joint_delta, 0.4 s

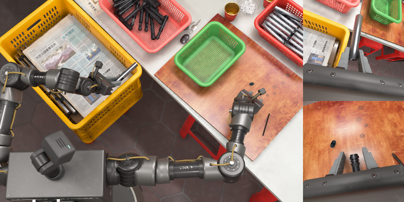R joints 59 96 -65 86 -50 -19 -60, 430 -812 28, 47 -45 -76, -69 -72 0, 45. L joints 101 -7 -74 100 -76 -20 -26, 469 -194 172, 39 -56 -73, -69 -70 17, 22. Torso joints 519. Camera -242 -405 1867, 34 3 -94, -1 -100 -4

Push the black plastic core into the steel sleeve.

R500498501499497496505473 L500500500501500499500478
